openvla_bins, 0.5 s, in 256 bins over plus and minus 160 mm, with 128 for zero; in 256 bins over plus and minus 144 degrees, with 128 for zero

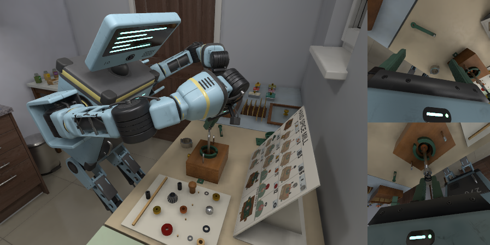R 96 9 770, -26 60 76, -80 30 -51, 16. L 161 -96 998, 2 88 47, 10 47 -88, 110. Base. Camera 577, -3 -88 -48

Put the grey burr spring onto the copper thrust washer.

129 163 146 128 128 128 0 128 128 128 128 128 128 255 128 128 128
